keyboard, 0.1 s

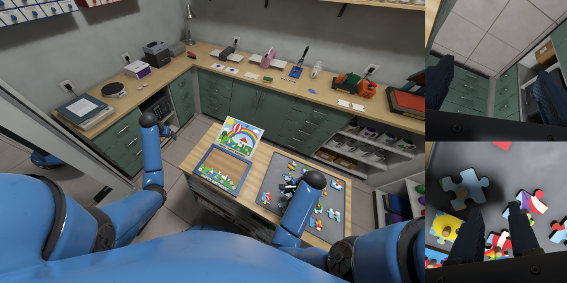R 394 757 207, -1 100 0, -16 0 99, 30. L -270 654 515, 4 94 34, -99 0 12, 94. Base. Camera 822, 0 81 59, 100 0 0

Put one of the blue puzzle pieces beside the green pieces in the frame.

R> d28 s7 e2
